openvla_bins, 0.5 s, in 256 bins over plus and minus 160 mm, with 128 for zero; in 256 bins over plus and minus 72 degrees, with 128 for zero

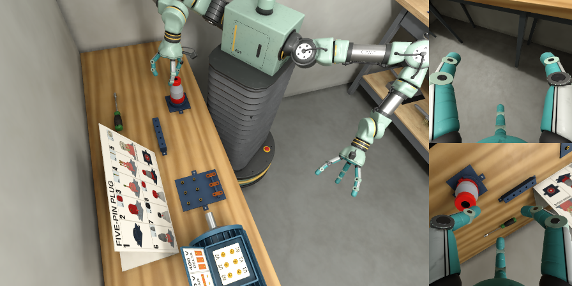R -190 -271 1082, -23 73 64, -61 41 -68, 80, tips 0 -48 146, 42 25 146, -42 24 147. L 474 150 1039, -47 87 17, -88 -46 -5, 142, tips 0 82 147, 71 -41 147, -71 -41 147. Base. Camera 992, 6 -55 -84

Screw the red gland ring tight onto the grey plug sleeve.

112 153 83 98 113 136 144 128 128 128 128 128 128 128 128 128 128 128 128 128 128 128 255 128 128 128 128 128 128 128 128 128 128 128 128
